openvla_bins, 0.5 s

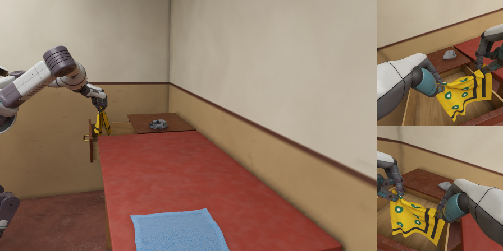R -583 -111 1989, 2 81 58, 94 -22 27, 0, tips 20 49 153, 25 67 155, 9 56 79. L -637 -150 2131, 22 97 1, -94 22 -27, 0, tips 22 -49 153, 24 -70 155, 9 -56 80. Base. Camera 1379, 4 -96 -26

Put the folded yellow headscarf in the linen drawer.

96 194 136 128 128 130 0 128 128 128 129 127 128 128 128 128 98 194 136 127 127 129 0 128 128 128 128 128 128 128 128 128 128 128 128
